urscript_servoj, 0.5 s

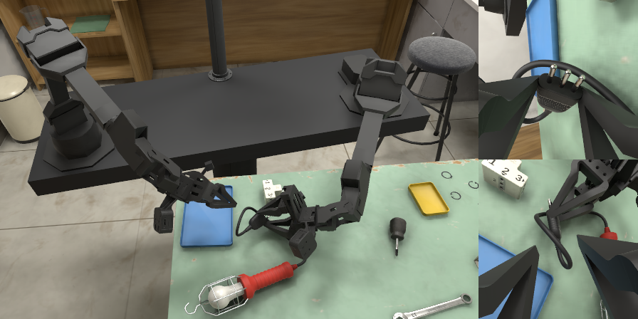R joints 34 23 95 55 39 48, 447 -80 113, 13 71 -69, 73 40 56, 34. L joints 33 60 52 67 76 -28, 457 0 43, -40 -80 -44, 36 31 -88, 33. Camera 933 -122 760, -68 10 -72, 19 98 -4
servoj([0.5956, 0.3948, 1.6647, 0.9513, 0.6890, 0.8322]) # right
rq_move(124) # right
servoj([0.5697, 1.0387, 0.8991, 1.1661, 1.3213, -0.4801]) # left
rq_move(126) # left

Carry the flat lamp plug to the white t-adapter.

servoj([0.5981, 0.4014, 1.6588, 0.9510, 0.6872, 0.8323]) # right
rq_move(122) # right
servoj([0.5696, 1.0523, 0.8783, 1.1773, 1.3508, -0.4788]) # left
rq_move(145) # left
